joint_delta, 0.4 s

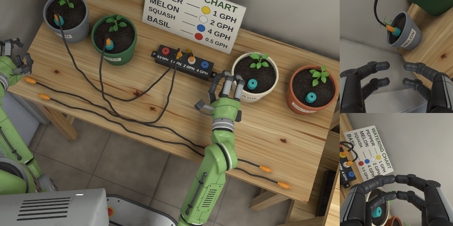R joints 5 -28 50 104 41 -54 17, 604 -159 1058, 96 25 -11, 20 -37 91, 0, tips 19 -8 130, 18 5 130, -18 6 130, -18 -7 130. L joints 51 -23 49 99 63 -89 16, 493 478 963, 87 15 -47, -36 -47 -81, 25, tips 18 20 131, 18 -20 130, -18 -21 131, -18 21 130. Torso joints 638. Base. Camera 102 -175 2226, 27 10 -96, 36 -93 0

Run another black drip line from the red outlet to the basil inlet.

R631595599378552226531500t500501499i500497499m500498499r500503499 L472514521496431411460499t500501500i500499500m500500500r500500500 B500500500
